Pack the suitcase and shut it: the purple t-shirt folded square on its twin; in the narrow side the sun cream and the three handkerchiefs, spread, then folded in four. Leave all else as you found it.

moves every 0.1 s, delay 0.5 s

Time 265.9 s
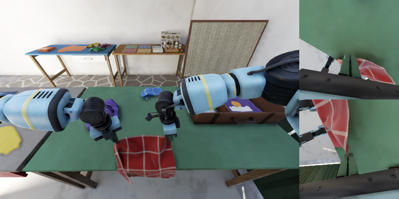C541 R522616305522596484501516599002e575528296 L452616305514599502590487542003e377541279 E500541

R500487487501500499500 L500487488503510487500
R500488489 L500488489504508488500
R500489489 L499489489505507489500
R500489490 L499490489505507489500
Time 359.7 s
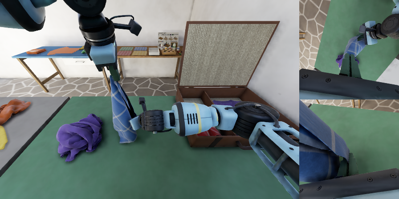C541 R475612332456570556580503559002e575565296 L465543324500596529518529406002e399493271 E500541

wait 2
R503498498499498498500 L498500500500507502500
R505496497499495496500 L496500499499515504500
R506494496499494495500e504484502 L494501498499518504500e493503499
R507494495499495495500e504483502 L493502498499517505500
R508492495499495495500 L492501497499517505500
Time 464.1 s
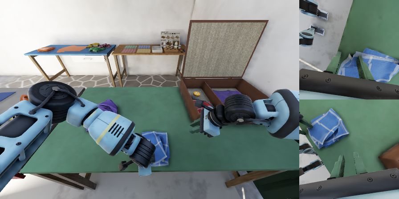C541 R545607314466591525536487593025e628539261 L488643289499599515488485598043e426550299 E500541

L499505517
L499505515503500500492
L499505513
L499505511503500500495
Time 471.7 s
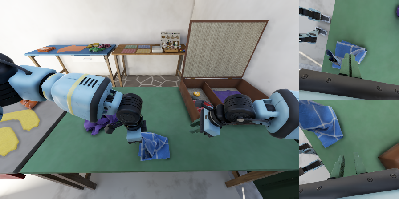C541 R545607314466591525536487593025e628539261 L478607305500600507489493599003e408527294 E500541

hold
hold
hold
hold
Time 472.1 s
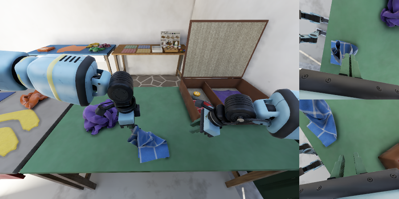C541 R545607314466591525536487593025e628539261 L473594311501600506490494599003e402521289 E500541

L501501500
L501501501
hold
L500501500
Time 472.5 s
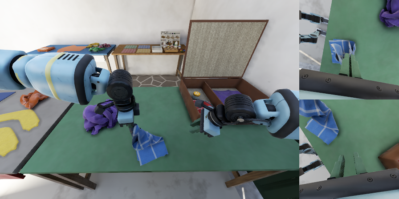C541 R545607314466591525536487593025e628539261 L473594311500600506490494599003e401520289 E500541

hold
hold
hold
hold
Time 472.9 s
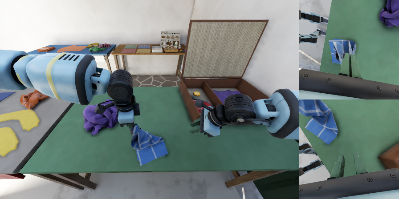C541 R545607314466591525536487593025e628539261 L473594311500600506490494599003e402520289 E500541

hold
hold
hold
hold
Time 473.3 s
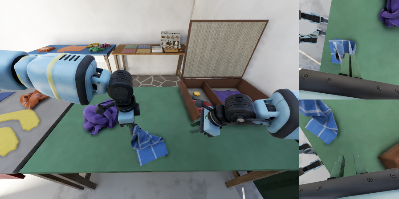C541 R545607314466591525536487593025e628539261 L473594311500600506490494599003e402520289 E500541

hold
hold
hold
hold
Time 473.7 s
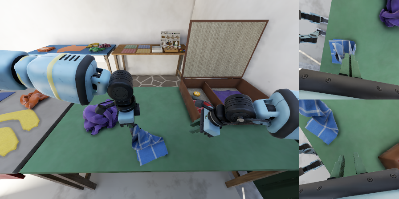C541 R545607314466591525536487593025e628539261 L473594311500600506490494599003e402520289 E500541

hold
R499500500500499500503
R496502498501492497500 L499500502499500500500
R492503495503486494500 L497501503
R488505494503483493500e491494513 L496502505
R486505493503482493503e487493516 L496502506499500500500
R485506492503482493500 L496502506
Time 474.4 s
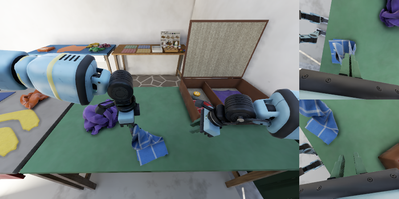C541 R545607314466591525536487593025e628539261 L473594311500600506490494599003e402520289 E500541

R484507490503483493500 L495503507
R482507490504483493500 L494503508499500500500
R481507490504482493504 L494504508
R480508490503482493500 L494505508
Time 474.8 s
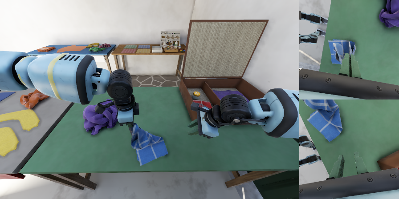C541 R542608313468592522518483597028e625538265 L472595312500600505490495599003e401521289 E500541

R480509490503483493500 L495504508
R480509489503483493500e476495520 L495504508499500500500
R480508489503483494503e474494519 L494504509
R481508490503483494500 L494505508499500500500
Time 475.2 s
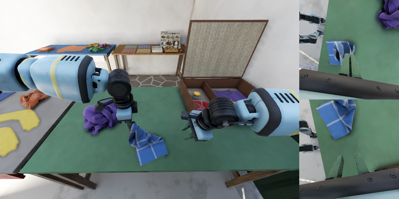C541 R535611309473594519490477597031e619536272 L470596316500600503490497599003e400523290 E500541

R481509491503482493500 L494505508
R482507492503482493500 L495504508
R482507492503483493500 L495505508499500500500
R483508492502483495500 L495505507
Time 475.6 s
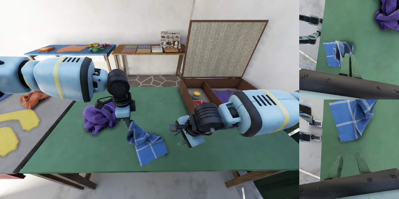C541 R526615304479596517462475589035e609535281 L468598319500600502490498599003e399525290 E500541

R483509493501482497503 L495505507
R483509493500481497500 L495507507
R483508493500482497500e477500508 L495508507
R482509493500482497500e476499508 L495508508
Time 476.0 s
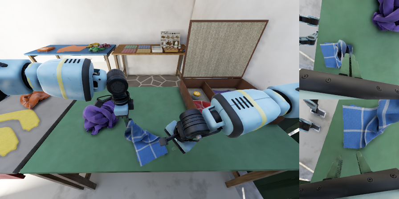C541 R518618300484597517437477574038e598534289 L465600323500600501490499600003e398527290 E500541

R481509493500482498500 L495508508
R482510492500481497500 L495510507
R482509493501481497500 L495508508
R483509494501482497500 L495508507
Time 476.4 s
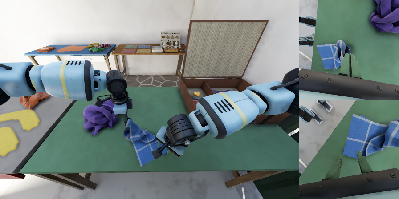C541 R511622297486598515418481554041e587535294 L463603326500600500490500600003e398529290 E500541

R483509494500482497500 L495508507e501502501
R484508494500482498500 L496508507
R486508495500482498500 L497508506
R488506496500482497500e481499502 L497507506
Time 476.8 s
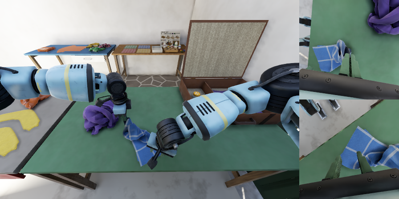C541 R503626294487599511405485529041e577536297 L460606329500600500490500600003e398531291 E500541

R489506496500482497500e481499501 L497506505
R491505497501482497500 L497505504
R493504498500483497500 L498503503
R497503499500489498500 L499503501
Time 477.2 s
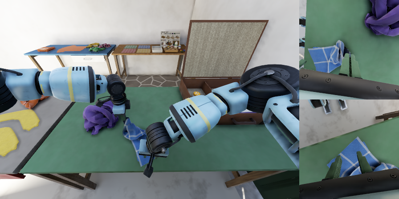C541 R495630291489599508401489501041e567538299 L458610332500600500490500600003e398533291 E500541

hold
L500500500
hold
R499501500
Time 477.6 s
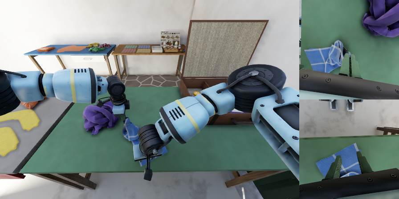C541 R490632290492599506404494474041e559538299 L457613335500600500490500600003e398535292 E500541

R497507499499497497500
R496513498498494493500
R496517498498493492500
R496518499498493493500
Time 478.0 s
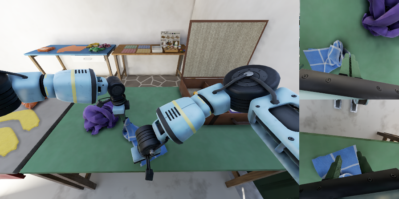C541 R489633289493600505407496464041e558538300 L457613335500600500490500600003e398535292 E500541

R498516499499496495500
R500514500
R500511500500500500500
R500507501500500501494
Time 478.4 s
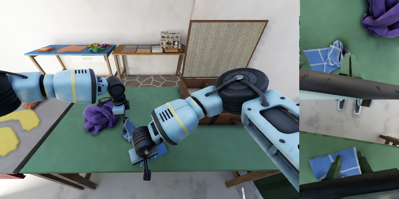C541 R488637289500600503409501459041e553540300 L457613335500600500490500600003e398535292 E500541

R501504501500500500500
R502504501500500499490
R504504503
R507504504500501499490
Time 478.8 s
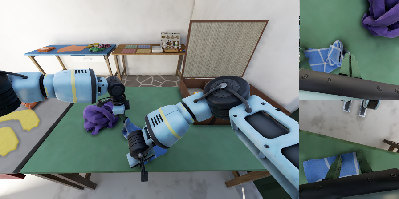C541 R488644289506600502411506455041e547545299 L457613335500600500490500600003e398535292 E500541

R508504505
R507504503500500500492
R507504503
R506504502500500500496
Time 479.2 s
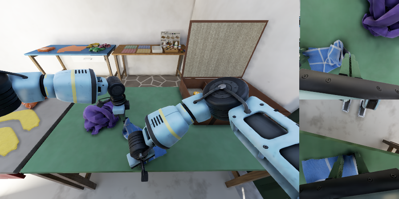C541 R487644289504600502411505454031e548546300 L457613335500600500490500600003e399535292 E500541

R506504502
R505504502499500499495
R505504502
R504504502
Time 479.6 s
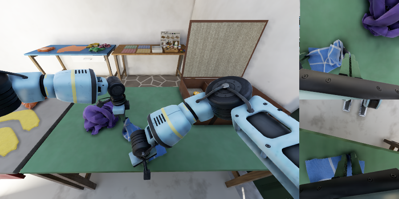C541 R489644290504600502411505454012e549546300 L457613335500600500490500600003e398535292 E500541

R504504501
R503503500
R502502500
hold
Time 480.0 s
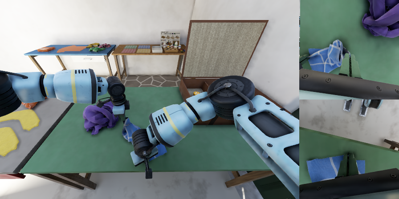C541 R491644291505600502411505454002e551545300 L457613335500600500490500600003e398535292 E500541

hold
R502494500
R504485501e504486500
R504477502
R505473503 L500499499500501500500
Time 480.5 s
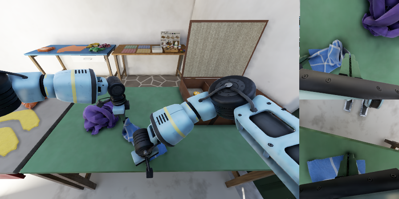C541 R492644291505600502411505454002e551545300 L457613335500600500490500600003e398535292 E500541

R506470504500499501500 L500496499500505500500
R508469504 L500492498500509500500
R510466507500499501500 L500485495500511500500
R513463508499498501500 L500478493500511500500
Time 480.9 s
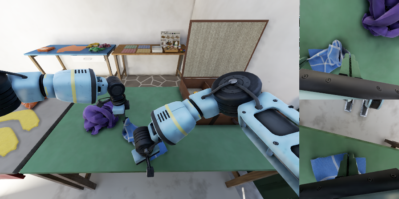C541 R493640291505600502411506454002e552542299 L457613335500600500490500600003e398535291 E500541

R515461508499498502500e526474492 L500473491500511500500e495484494
R516459509499498502500 L500470490500512500500e494482493
R516459508 L500467488500512500500e492484492
R517460507499499501500 L500467486500511500500e492486492
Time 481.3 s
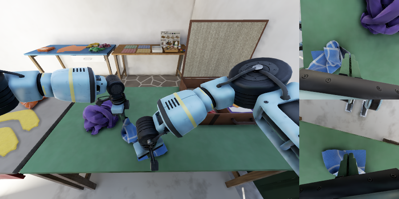C541 R496626293504600502412505454002e558534299 L457610334500600500499500600003e398534291 E500541

R516459505500498501500 L499467486500511500500e493483491
R517460503499498501500 L499469484499512500500
R518459500499498500500 L500469480499514500500
R518457498498497500500 L500467475498516500500
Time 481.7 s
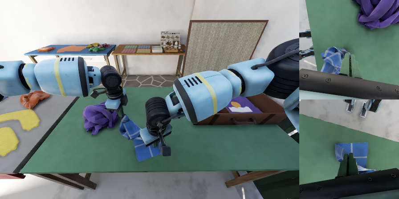C541 R502609297501600501413502451002e570523296 L457598330500600501517499599003e395528289 E500541

R518455494498497500500e522483482 L500465469498517500500
R519453491498497500500e521482480 L500464463498517500500
R519455487498497500500e520483480 L500465459498517500500e491483484
R518461485498497500500e518487481 L499469457498517500500e491485485
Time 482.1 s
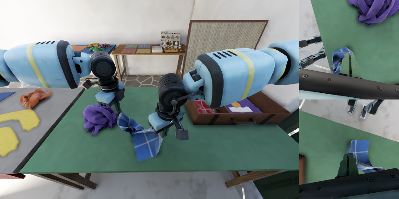C541 R510591299500600500414500449002e582515290 L457584323500600500535500594003e392522285 E500541

R514472485498497499500 L499477459498517499500e492489487
R511483484498497499500 L500486461497517499500
R507495481498498500500 L500497463497516499500
R505505476498498500500 L501507463498515499500
